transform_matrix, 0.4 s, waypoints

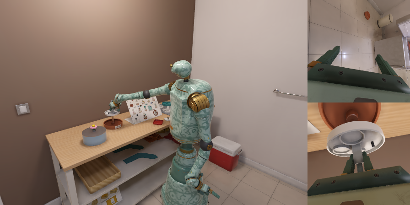R 632 -467 1042, 39 -59 -70, 83 56 -1, 24. L -77 325 589, -75 26 -60, -18 80 57, 110. Base. Camera 555 1175 1621, -20 -93 -30, -98 21 0
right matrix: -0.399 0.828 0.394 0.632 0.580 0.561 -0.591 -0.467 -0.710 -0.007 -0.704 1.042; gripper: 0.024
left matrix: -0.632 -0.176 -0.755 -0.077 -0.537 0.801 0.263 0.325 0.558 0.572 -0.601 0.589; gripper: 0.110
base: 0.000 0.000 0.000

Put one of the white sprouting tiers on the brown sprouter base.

right matrix: -0.402 0.827 0.393 0.631 0.582 0.562 -0.588 -0.466 -0.707 -0.008 -0.707 0.966; gripper: 0.000
